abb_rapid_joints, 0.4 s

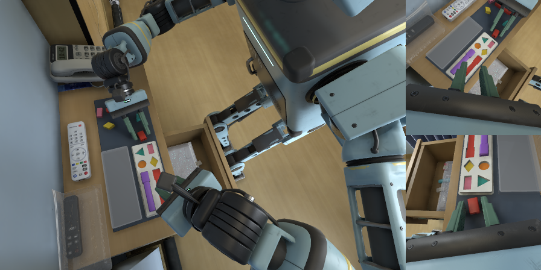R joints 85 23 -61 92 -91 68 -49, 492 33 148, -15 71 -69, 98 21 1, 31. L joints 79 73 -42 129 -88 62 -11, 462 239 268, 33 -56 -76, -86 -51 0, 25. Torso joints 325. Base. Camera 478 340 721, -26 -39 -88, -94 32 14
T_ROB_R: MoveAbsJ [84.7,22.7,-61.0,92.4,-91.4,68.4,-48.5], vmax, fine, tool0;
T_ROB_R: g_MoveTo 30.6;
T_ROB_L: MoveAbsJ [79.0,73.4,-41.8,128.7,-88.3,62.0,-11.1], vmax, fine, tool0;
T_ROB_L: g_MoveTo 24.6;
Set_torso [324.8];
Set_base [0.0,0.0,0.0];

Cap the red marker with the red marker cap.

T_ROB_R: MoveAbsJ [84.6,22.9,-61.0,92.4,-91.4,68.4,-48.6], vmax, fine, tool0;
T_ROB_R: g_MoveTo 0.0;
Set_base [-0.2,0.1,0.0];
